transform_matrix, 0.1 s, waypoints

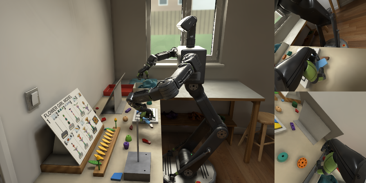R 396 -298 966, 1 0 -100, 95 32 1, 21, tips 16 21 107, 17 72 108, 6 43 74, -10 40 66, -22 39 60. L 327 260 814, 0 1 -100, 72 69 0, 15, tips 17 -26 107, 17 -67 107, 7 -44 63, -10 -42 56, -22 -42 51. Base. Camera 249 1473 1438, 11 -94 -31, -99 -11 -2
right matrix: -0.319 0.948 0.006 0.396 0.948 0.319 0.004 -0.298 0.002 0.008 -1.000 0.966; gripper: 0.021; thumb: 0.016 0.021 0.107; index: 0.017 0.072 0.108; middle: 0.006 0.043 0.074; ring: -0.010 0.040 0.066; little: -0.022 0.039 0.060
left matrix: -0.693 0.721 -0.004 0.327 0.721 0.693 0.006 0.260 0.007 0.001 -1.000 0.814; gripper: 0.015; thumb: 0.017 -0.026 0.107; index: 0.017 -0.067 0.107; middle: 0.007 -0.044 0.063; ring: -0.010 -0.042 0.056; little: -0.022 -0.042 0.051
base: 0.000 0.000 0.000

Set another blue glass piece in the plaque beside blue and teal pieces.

right matrix: -0.326 0.945 -0.001 0.396 0.945 0.326 0.003 -0.299 0.004 0.000 -1.000 0.966; gripper: 0.022; thumb: 0.017 0.021 0.107; index: 0.017 0.071 0.108; ring: -0.010 0.040 0.065; little: -0.021 0.039 0.058
left matrix: -0.929 0.371 -0.001 0.339 0.371 0.929 0.005 0.236 0.002 0.004 -1.000 0.814; gripper: 0.000; thumb: 0.017 -0.031 0.104; index: 0.018 -0.060 0.105; middle: 0.007 -0.045 0.063; ring: -0.010 -0.041 0.057; little: -0.021 -0.042 0.051
